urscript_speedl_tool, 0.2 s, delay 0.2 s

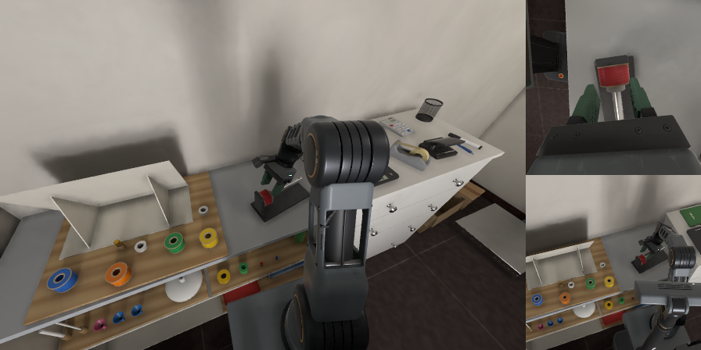R 29 535 476, -37 90 -23, -58 -3 81, 48. Base. Camera 658, 0 71 71, 100 0 0

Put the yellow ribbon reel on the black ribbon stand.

speedl(in_tool([0.149, -0.006, 0.031, -0.01, -0.60, -0.38]), a=5)
rq_move(48)
set_base([0.000, 0.000, 0.00])
